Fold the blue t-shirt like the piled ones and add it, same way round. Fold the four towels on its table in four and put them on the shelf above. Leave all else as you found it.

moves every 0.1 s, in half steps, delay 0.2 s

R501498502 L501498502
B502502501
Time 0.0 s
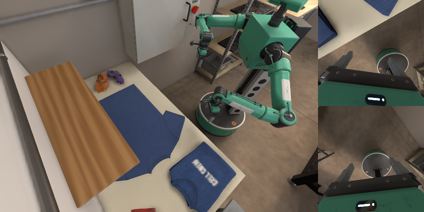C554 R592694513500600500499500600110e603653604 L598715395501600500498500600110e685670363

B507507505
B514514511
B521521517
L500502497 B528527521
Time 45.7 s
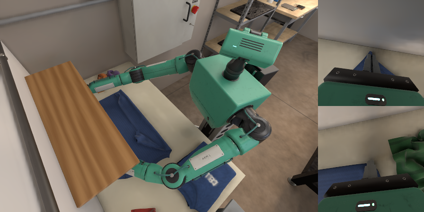C554 R363743406464589472437500578000e472680448 L419744293460586469438499578003e527673285

R502506503500500500516
R501506504
R501506504502500499509
R502506506
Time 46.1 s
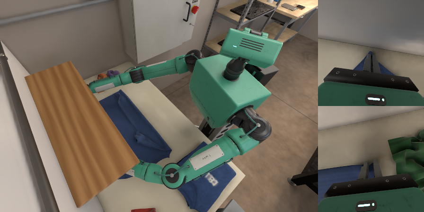C554 R363743406464589471437500578016e472679448 L419744293460586469438499578003e527673285

R502506506502500499509
R500506507
hold
R502504503
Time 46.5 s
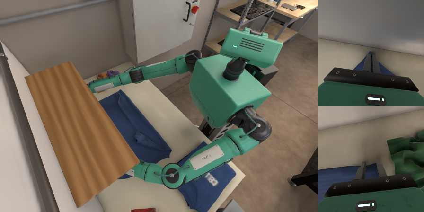C554 R362743407464589472437500578032e471678447 L419744293460586469438499578003e527673285

hold
hold
hold
R507500503500502497504
R508494504502502496508
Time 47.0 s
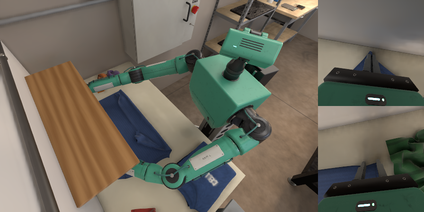C554 R362743407464589472437500578032e471678447 L419744293460586469438499578003e527673285

R509490506504500495500
R511488505504500495500
R514490505504500495500
R515496504503500498500
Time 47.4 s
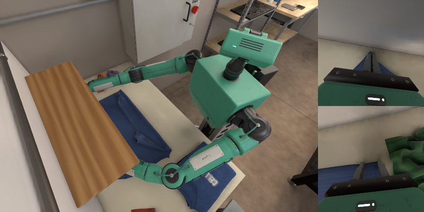C554 R363742408467590473438500578040e471678447 L419744293460586469438500578003e527673285

R517502503
R516504501500500500503
hold
hold
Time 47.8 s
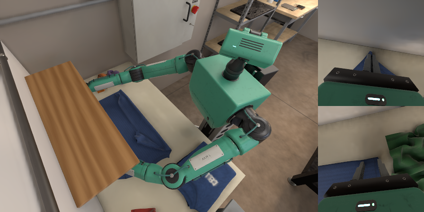C554 R366742409468591475438500578043e472679451 L419744293460586469438500578003e527672285

R503498498500500500497
hold
hold
hold
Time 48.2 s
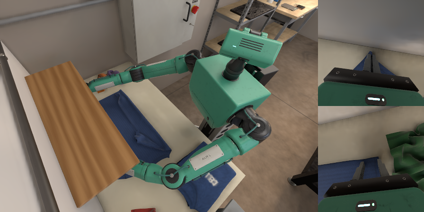C554 R366742409468591475438500578040e472679451 L419744293460586469438500578003e527672285

hold
R503500498
R502502499500500500503
R502502499
R502502499
R503502498500500500497
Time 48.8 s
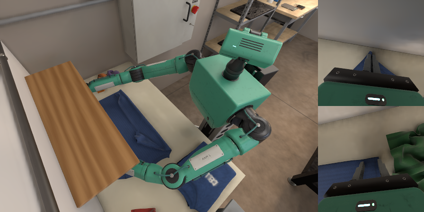C554 R365743409468591474438500578043e472679450 L419744293460586469438499578003e527673285

hold
R504504499
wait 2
R503504498502500499495
hold
